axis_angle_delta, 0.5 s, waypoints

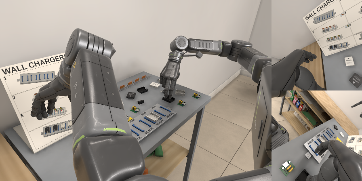R 418 -278 72, 1 1 -100, -1 100 1, 67, tips 15 6 124, 24 88 126, 7 88 125, -10 40 66, -21 39 59. L 567 238 209, 0 0 -100, -100 0 0, 96, tips 15 12 123, 21 -106 124, 4 -106 125, -13 -107 122, -28 -104 102. Base. Camera 232 551 525, 35 -80 -48, -91 -42 3

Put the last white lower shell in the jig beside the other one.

right position: -2.2 -12.8 -1.8; rotation: -0.04 0.03 1.00 12.8; gripper: 6.7; thumb: 0.0 -0.1 0.0; index: 0.0 0.0 0.0; middle: 0.0 0.0 0.0; ring: 0.0 0.0 0.0; little: 0.0 0.0 0.0
left position: 0.0 0.0 0.0
base: 0.0 0.0 0.0
